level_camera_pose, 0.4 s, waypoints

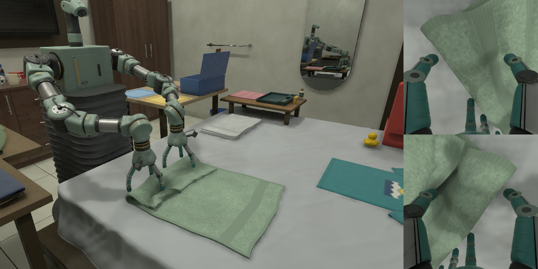R -216 556 873, 6 100 -3, -85 6 52, 132, tips 0 -74 147, 64 37 148, -63 37 148. L -103 555 1051, 6 100 -4, 85 -7 -52, 132, tips 0 75 148, 64 -37 148, -64 -37 148. Base. Camera 597, 0 37 93, 100 0 0
R446639468506600497415506552132t500500500i500500500m500500500 L474639513506600496585493448132t500500500i500500500m500500500 B500500500

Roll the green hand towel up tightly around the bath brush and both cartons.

R447644468516598490416519551104t500512500i485492500m515492499 L475644512516598490584481449107t500488499i487508499m513507499
